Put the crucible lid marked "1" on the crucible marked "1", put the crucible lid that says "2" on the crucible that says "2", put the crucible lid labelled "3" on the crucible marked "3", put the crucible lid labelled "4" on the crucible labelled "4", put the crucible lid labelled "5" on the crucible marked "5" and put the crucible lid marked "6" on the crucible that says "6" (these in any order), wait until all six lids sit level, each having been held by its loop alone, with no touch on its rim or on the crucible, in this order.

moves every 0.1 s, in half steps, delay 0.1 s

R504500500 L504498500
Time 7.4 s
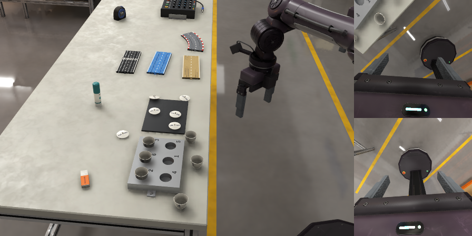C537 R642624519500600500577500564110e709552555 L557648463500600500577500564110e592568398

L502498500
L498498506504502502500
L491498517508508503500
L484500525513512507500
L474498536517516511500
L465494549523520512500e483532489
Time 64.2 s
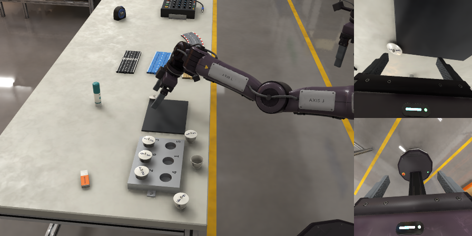C537 R642637519500600500577500564110e709565555 L483690536450587501499500400110e575645473

L496512498
L500504496
L504500494
L505496490
L505496488
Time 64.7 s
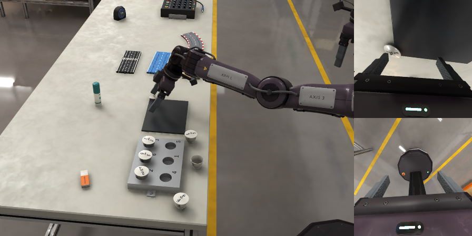C537 R642637519500600500577500564110e709565555 L481693535450587501499500400110e575643474

L505496488
L505496486
L505496484
hold
hold
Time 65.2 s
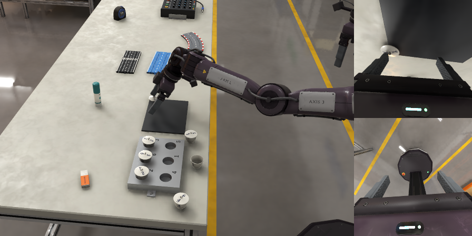C537 R642637519500600500577500564110e709565555 L481693532450587501499500400110e575645471

hold
L506498498500500500460
L506498498500500500460
L506496498500500500460
hold
L506498498500500500460
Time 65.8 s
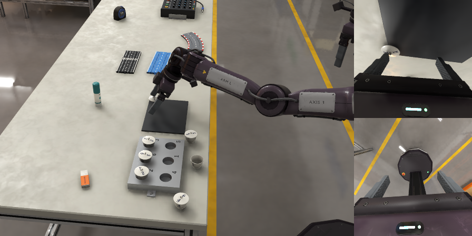C537 R642637519500600500577500564110e709565555 L481693532450587501499500400100e575646471

L506498498500500500460
L504498498500500500460
L504496498500500500460
hold
hold
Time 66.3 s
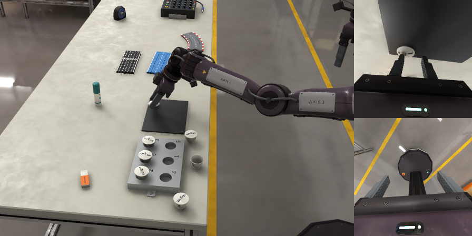C537 R642637519500600500577500564110e709565555 L481693532451587501499500400032e575645471

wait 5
L506498500
hold
L508498499
hold
hold
hold
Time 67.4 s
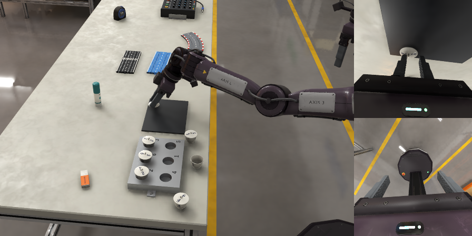C537 R642637519500600500577500564110e709565555 L481693533451587501499500400028e575646471

hold
L506498498500500500472
hold
hold
L506496500
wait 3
